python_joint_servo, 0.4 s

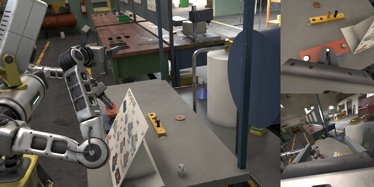R joints 72 11 -33 125 -122 69 30, 362 87 476, 38 92 -7, 92 -38 -4, 110. L joints 98 119 -110 129 -90 42 -17, 336 406 115, 62 -25 -74, -37 -93 0, 8. Torso joints 431. Base. Camera 464 -978 703, 2 93 -37, 99 -6 -9
right.servo_j([1.249, 0.189, -0.583, 2.189, -2.136, 1.203, 0.528])
right.gripper.move(0.110)
left.servo_j([1.713, 2.085, -1.912, 2.245, -1.565, 0.729, -0.298])
left.gripper.move(0.008)
torso.move(0.431)
base.move(0.000, 0.000, 0.000)

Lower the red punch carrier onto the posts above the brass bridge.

right.servo_j([1.246, 0.191, -0.583, 2.191, -2.137, 1.202, 0.528])
left.servo_j([1.713, 2.082, -1.951, 2.236, -1.579, 0.692, -0.311])
left.gripper.move(0.000)
